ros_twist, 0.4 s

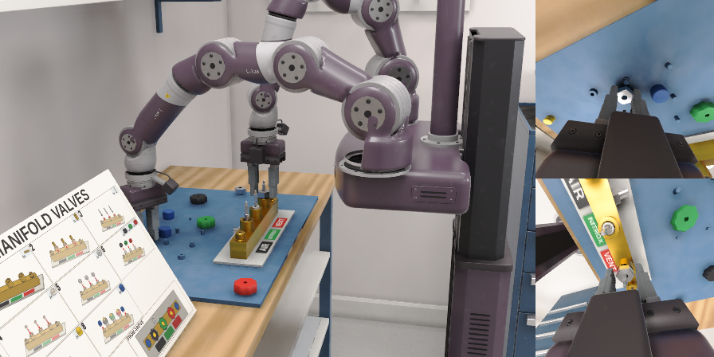R 341 -77 96, 0 0 -100, 99 -13 0, 38. L 571 93 31, 0 0 -100, -54 -84 0, 27. Base. Camera -32 1356 590, 23 -93 -30, -97 -24 -2

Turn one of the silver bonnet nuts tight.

right_twist: {linear: {x: -0.001, y: 0.000, z: 0.001}, angular: {x: 0.00, y: 0.00, z: 0.53}}
right_gripper: {position: 0.023}
left_twist: {linear: {x: 0.000, y: 0.000, z: 0.000}, angular: {x: 0.00, y: 0.00, z: 0.00}}
left_gripper: {position: 0.023}
cmd_vel: {linear: {x: 0.000, y: 0.000}, angular: {z: 0.000}}
